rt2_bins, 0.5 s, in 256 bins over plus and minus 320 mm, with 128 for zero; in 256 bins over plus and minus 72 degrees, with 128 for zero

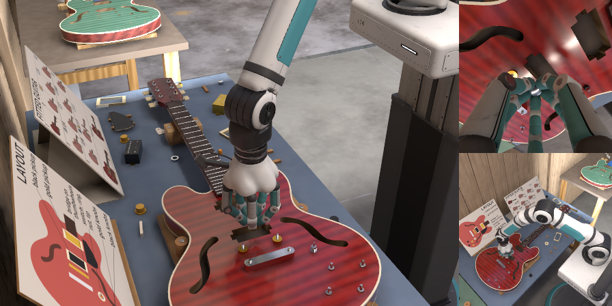R 590 256 118, -1 -1 -100, -100 7 1, 14, tips 0 -15 146, 14 -5 146, 9 12 146, -9 12 146, -14 -4 146. Base. Camera 898 970 802, -29 -77 -56, -93 37 -3

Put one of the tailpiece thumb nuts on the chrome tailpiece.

0 141 155 124 128 128 151 255 128 128 128 128 128 128 128 128 128 128 128 128 128 128 128 128 128 128
